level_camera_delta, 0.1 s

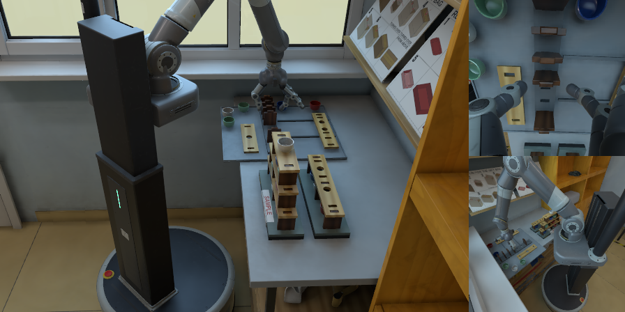R 163 906 1643, 0 100 0, 100 0 5, 67, tips 0 -46 175, 30 122 159, 0 44 178, -30 124 157. Base. Camera 1015, 1 58 82, 100 -1 0

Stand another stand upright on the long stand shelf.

R501507499500500500501t500500500i500503497m500500500r500501500 B500500500
